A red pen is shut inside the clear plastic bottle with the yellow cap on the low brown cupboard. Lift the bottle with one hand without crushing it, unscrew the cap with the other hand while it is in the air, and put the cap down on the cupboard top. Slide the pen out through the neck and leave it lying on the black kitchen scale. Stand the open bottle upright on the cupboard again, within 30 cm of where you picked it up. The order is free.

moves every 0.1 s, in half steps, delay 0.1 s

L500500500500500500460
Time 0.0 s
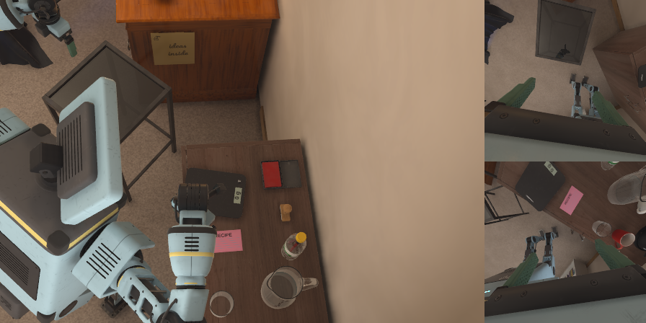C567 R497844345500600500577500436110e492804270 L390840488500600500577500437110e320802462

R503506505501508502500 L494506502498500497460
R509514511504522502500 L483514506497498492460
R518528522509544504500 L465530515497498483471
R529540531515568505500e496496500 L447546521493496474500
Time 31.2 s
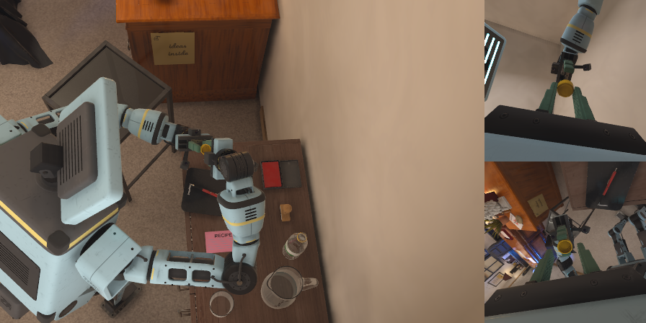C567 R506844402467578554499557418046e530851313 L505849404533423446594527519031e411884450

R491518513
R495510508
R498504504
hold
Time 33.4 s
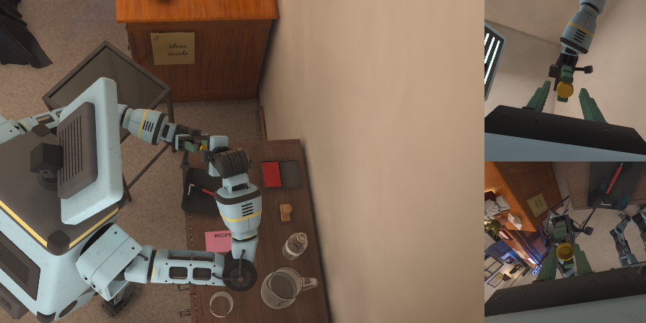C567 R504848405467578554499557418031e530853315 L505849404533423446594527519056e411884450

R519492481497502499500 L492520514
R534512476491506496500 L490528521
R546542476483510496500 L488530522
R553574479480514494500 L490524518
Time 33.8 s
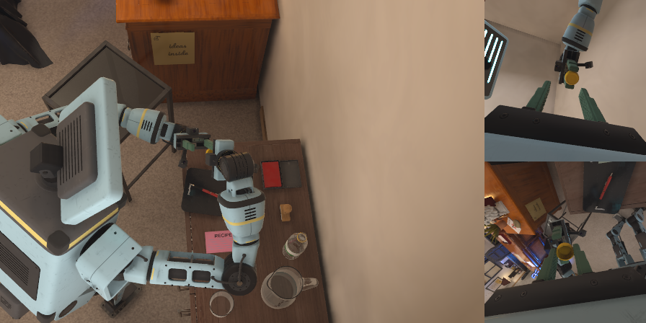C567 R509848401470580551498553415031e530852313 L503854407534423446594527519056e410885451

R555594482479516492500 L493516511
R555600482476518492500
R555598482476518492500
R557598481476518492500e496514486
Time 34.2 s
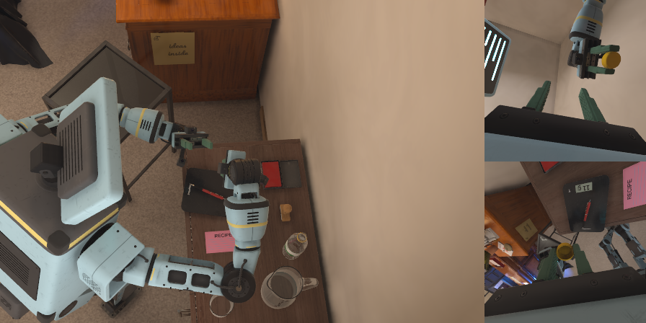C567 R521869397480589540489538408031e529856308 L502857409534423446594527519056e408887452

R555596482477516493500e497512492
R556596484479516492500
R556600484479516492500
R555596482479516492500
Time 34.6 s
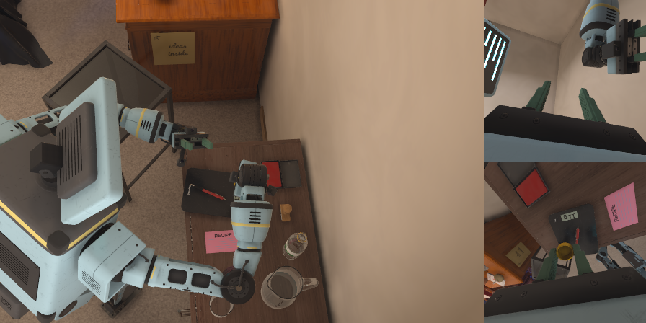C567 R534890393489596526479523405031e528860306 L502857409533423446594528519056e408887452

R552596481479516492500
R549596481479516492500
R548598482479514492500
R544600484481512493500
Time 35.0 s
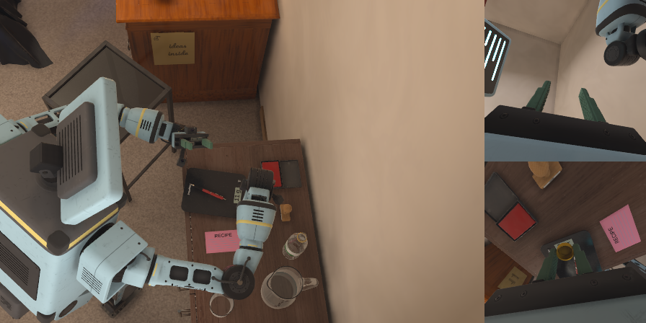C567 R545912389496599511468509406031e528866309 L502857409533423446594527519056e408887452

R535592485487510494500e498522515
R526578488491508496500e499516513
R516558492493506497500
R506536498
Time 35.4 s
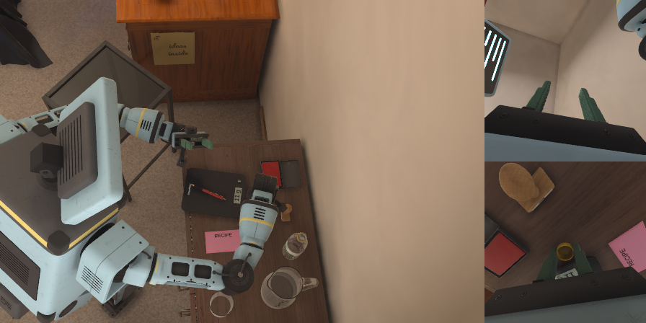C567 R553931386499600501462500408031e528871313 L502857409533423446594528519056e408887452

R502518499
hold
hold
hold
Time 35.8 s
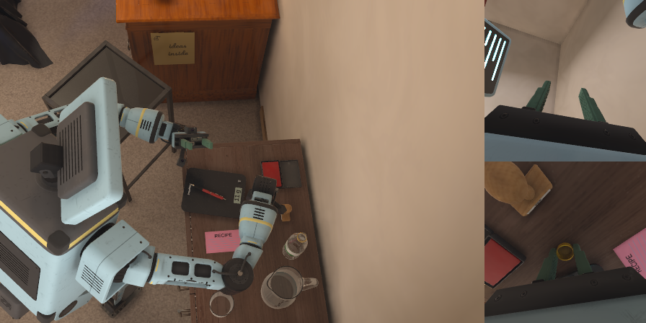C567 R553934386500600500461500408031e527873313 L502857409533423446594527519056e408887452

R499502503
R499506503
R500510500
R500510500
R500510500
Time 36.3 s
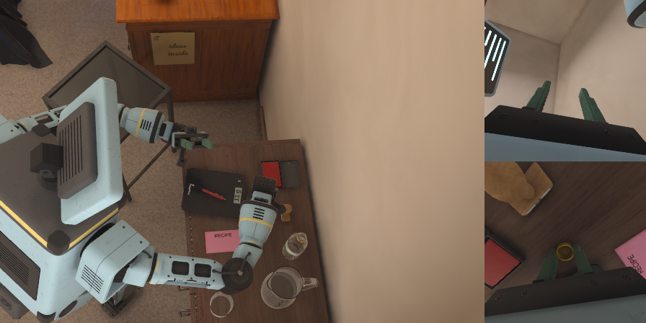C567 R553935386500600500461500408031e527873314 L502857409533423446594527519056e408887452

R500510500
R500500500
hold
hold
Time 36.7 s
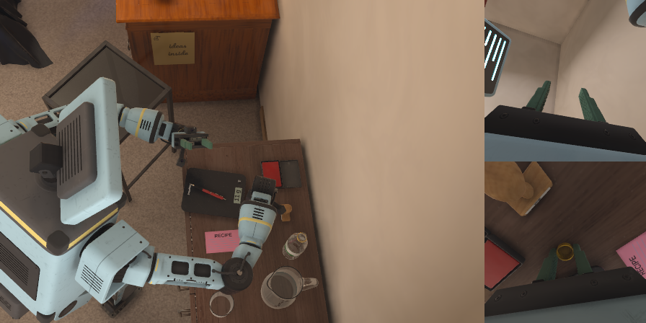C567 R553936386500600500461500408031e527874314 L501857409533423446594527519056e408887452

hold
hold
hold
R500500500500500500525
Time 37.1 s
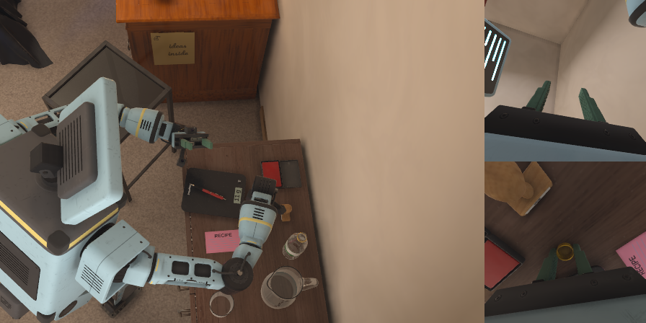C567 R553936386500600500461500408031e527874314 L502857409533423446594527519056e408887452

hold
hold
hold
R499496498
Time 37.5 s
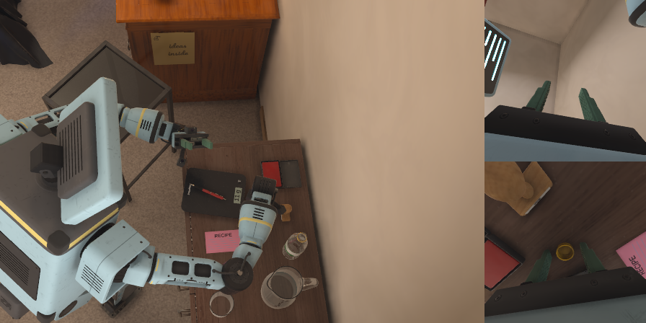C567 R553936386500600500461500408056e527874314 L502857409533423446594527519056e408887452

R499484498
R498466504
R488436519
R476414534
